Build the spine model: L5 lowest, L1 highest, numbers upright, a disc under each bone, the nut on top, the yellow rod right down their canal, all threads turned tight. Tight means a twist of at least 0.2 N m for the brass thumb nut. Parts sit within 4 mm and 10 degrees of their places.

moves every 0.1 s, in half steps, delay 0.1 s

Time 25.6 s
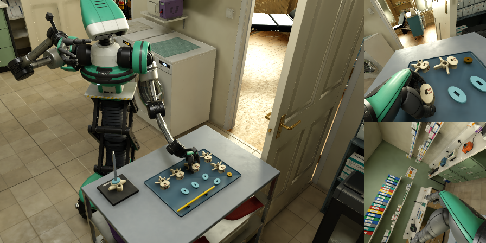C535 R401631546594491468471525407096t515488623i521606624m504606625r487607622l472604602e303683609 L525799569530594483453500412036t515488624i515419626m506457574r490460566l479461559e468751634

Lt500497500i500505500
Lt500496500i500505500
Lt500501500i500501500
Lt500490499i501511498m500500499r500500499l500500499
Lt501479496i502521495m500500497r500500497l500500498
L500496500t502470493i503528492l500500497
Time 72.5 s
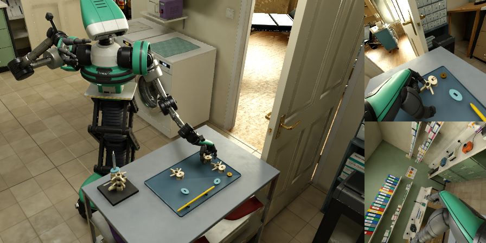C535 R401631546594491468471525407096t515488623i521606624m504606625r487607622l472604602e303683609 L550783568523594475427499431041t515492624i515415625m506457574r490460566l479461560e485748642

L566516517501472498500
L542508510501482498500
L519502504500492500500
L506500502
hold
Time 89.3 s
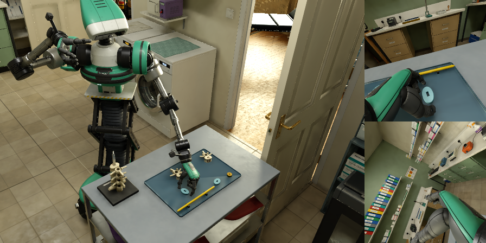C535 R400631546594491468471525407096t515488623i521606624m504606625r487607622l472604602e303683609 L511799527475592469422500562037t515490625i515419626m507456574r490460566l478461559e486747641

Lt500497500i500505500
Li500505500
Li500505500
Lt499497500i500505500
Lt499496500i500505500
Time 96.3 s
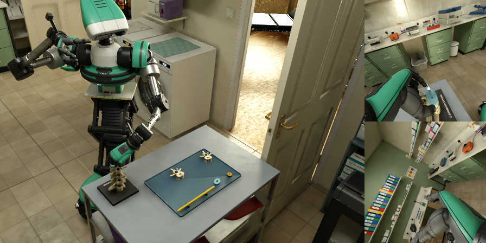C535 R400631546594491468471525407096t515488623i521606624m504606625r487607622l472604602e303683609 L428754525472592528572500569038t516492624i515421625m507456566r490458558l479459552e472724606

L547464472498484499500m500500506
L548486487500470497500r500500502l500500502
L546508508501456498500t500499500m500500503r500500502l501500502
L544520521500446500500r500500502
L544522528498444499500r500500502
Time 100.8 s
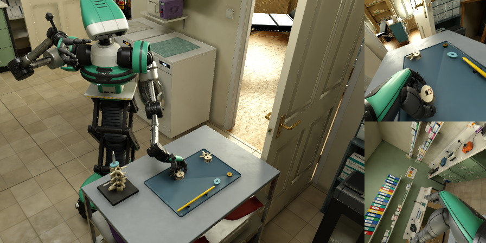C535 R400631546594491468471525407096t515488623i521606624m504606625r487607622l472604602e303684609 L504799553525594477431500427040t515491624i515416625m507456574r490460566l479461559e465750630

hold
L500500500
hold
Lt500498500i500503500
Lt500495500i500505500
Li500505500
Lt500496500i500505500
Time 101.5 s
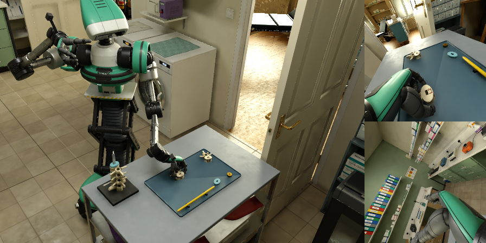C535 R401631546594491468471525407096t515488623i521606624m504606625r487607622l472604602e303684609 L504799553525594477431500428034t515487624i515420625m507456574r490460566l479461559e465750630

Lt500496500i500505500
Li500505500
Lt500496500i500505500
Lt500496500i500504500
Lt500496500i500504500
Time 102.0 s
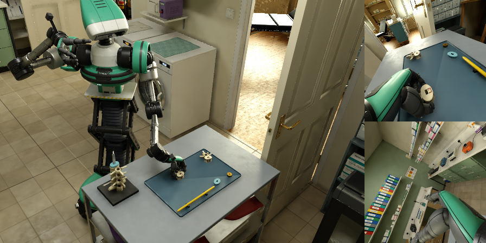C535 R401631546594491468471525407096t515488623i521606624m504606625r487607622l472604602e303684609 L504799553525594477431500428027t515483624i515427625m507456574r490460566l479460559e465750630

Lt500495499i500505499
Lt501484497i502516496m500500497r500500498l500500498
Lt502474493i503525492r500500497
L500496500t502472493i504526492m500500497l501500497e507498500
L500484500t502471492i504527491m500500497r500500497
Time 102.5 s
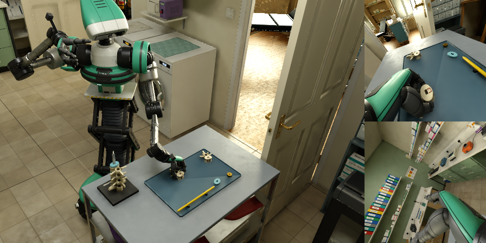C535 R401631546594491468471525407096t515488623i521606624m504606625r487607622l472604602e303684609 L504798553525594477431500428023t515481624i516429625m507456571r490460563l479460556e466750630

L500466500m500500497r500500497l501499498
L496448499500506500500m500500497l500499498
L488438496500516500500i504528491m500500497r500500497l500500498
L477446491500532500500m500500497l500500498
L466460486500544500500m500500497r500499497l500499498
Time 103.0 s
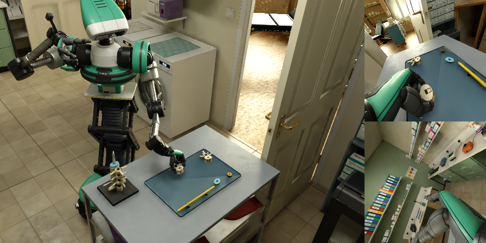C535 R401631546594491468471525407096t515488623i521606624m504606625r487607622l472604602e303684609 L501786552521594473422500437023t515480624i516429625m507456566r490460559l479460554e468751633

L460468484500552500500
L458470483500554500500m500499498l500499498e526506533
L460470484500554500500m500499498r499499499
L460470484500556500500
L460470484500556500500
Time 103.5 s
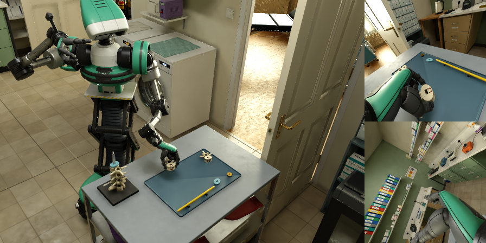C535 R401631546594491468471525407096t515488623i521606624m504606625r487607622l472604602e303683609 L490777547506594467401501483023t515481624i516429625m507455563r490458557l478458551e474753642

L461468482500554500500r500498499
L459468481500554503500
L459470481500554503500e532490513
L459468481499554502500
L459468481499556502500
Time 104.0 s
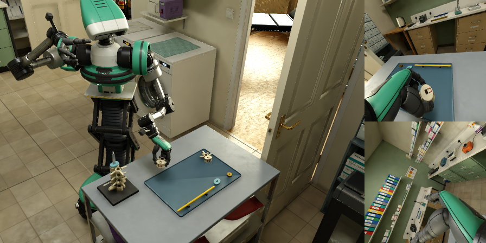C535 R401631546594491468471525407096t515488623i521606624m504606625r487607622l472604602e303683609 L478769543489594468406500534023t515481624i516429625m507455563r490457556l478458551e482751645

L459468481499556502500
L459468481499554502500
L459468481499554502500
L461468480499554502500
L461468480499554502500
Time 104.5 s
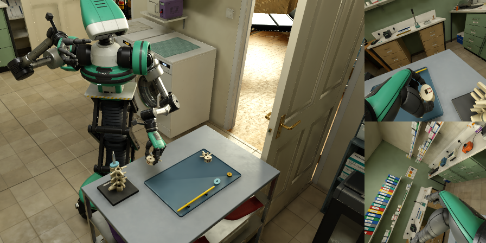C535 R400631546594491468471525407096t515488623i521606624m504606625r487607622l472604602e303683609 L466761538475594478436501577023t515481624i516429625m507455563r490457556l478458551e488747644

L461468480502554501500t504472492
L459468478502554501500
L459468478499556502500
L459468478499554502500
L459466478500554503500
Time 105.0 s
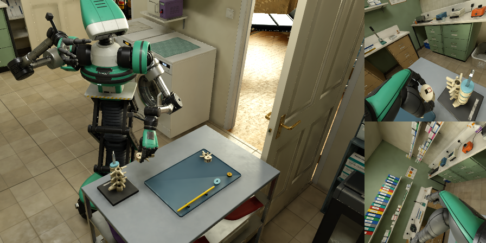C535 R401631546594491468471525407096t515488623i521606624m504606625r487607622l472604602e303683609 L454753533468594494482500598023t517481624i516429625m507455563r490457556l478458551e490741635

L456468479500554503500
L456468479500554503500
L456468479499554502500
L456468479499554502500
L456468479500554503500
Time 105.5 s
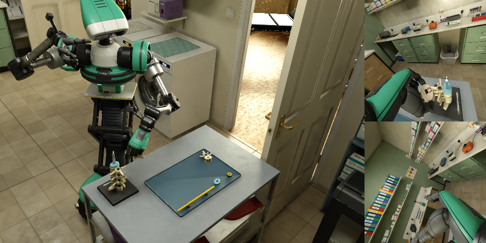C535 R401631546594491468471525408096t515488623i521606624m504606625r487607622l472604602e303683609 L441743527469594513539500592023t517481624i516429625m507455563r490457556l478458551e485732620

L455468481500554503500
L457470482499552502500t501472492
L461472482498548499500
L470478487498536499500
L480486493500522500500
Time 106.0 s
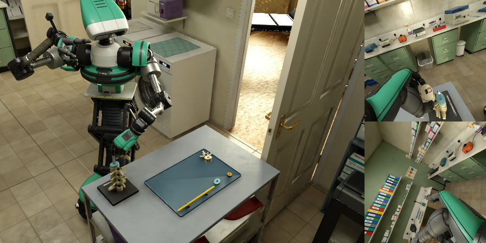C535 R400631546594491468471525408096t515488623i521606624m504606625r487607622l472604602e303683609 L431737523477594525573500568023t517481624i516429625m507455563r490457556l478458551e474719605

L491492499500510500500
hold
hold
hold
hold
